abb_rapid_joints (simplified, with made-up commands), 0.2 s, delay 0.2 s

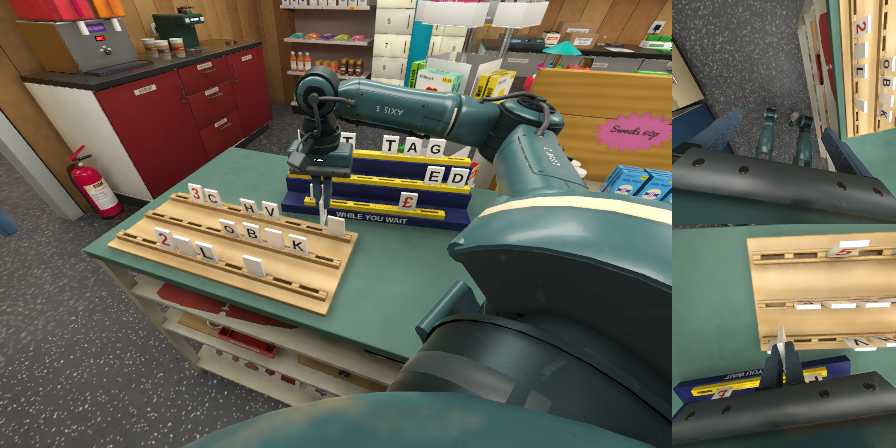R joints 90 68 -81 107 -88 98 -90, 427 -335 149, 0 0 -100, 77 63 0, 6. L joints 125 28 -100 89 -60 97 -120, 448 106 307, 0 0 -100, 0 -100 0, 110. Torso joints 336. Base. Head -43 41. Camera 91 -57 471, 55 -51 -66, -68 -73 0
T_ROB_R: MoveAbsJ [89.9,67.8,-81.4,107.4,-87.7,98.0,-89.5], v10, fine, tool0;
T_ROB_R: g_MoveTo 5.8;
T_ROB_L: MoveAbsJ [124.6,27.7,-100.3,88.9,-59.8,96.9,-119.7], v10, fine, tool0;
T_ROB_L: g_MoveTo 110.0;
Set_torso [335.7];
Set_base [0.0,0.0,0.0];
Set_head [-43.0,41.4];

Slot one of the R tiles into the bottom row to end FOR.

T_ROB_R: MoveAbsJ [88.6,72.3,-80.1,97.7,-89.3,98.5,-60.0], v200, fine, tool0;
T_ROB_R: g_MoveTo 0.0;
Set_base [0.2,0.1,0.0];
